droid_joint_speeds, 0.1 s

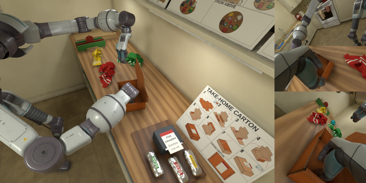R joints 91 35 -74 88 95 -55 -64, 767 -3 885, 28 10 -95, -19 98 5, 31, tips 20 31 154, 30 82 154, 5 83 155. L joints 100 48 -62 91 106 -90 -67, 723 213 1086, 14 7 -99, 31 94 11, 35, tips 21 -30 153, 30 -86 155, 6 -86 154. Torso joints 462. Base. Camera 748 -696 1659, 5 71 -70, 100 -6 2

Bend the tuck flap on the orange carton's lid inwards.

[-0.02, -0.01, 0.00, -0.02, 0.00, 0.00, -0.02, 0.67, 0.000, 0.000, 0.000, 0.000, 0.000, 0.000, 0.000, 0.000, 0.000, 0.12, -0.16, -0.09, -0.18, -0.08, -0.34, -0.60, 0.70, 0.000, 0.000, 0.000, 0.000, 0.000, 0.000, 0.000, 0.000, 0.000, 0.006, 0.000, 0.000, 0.00]
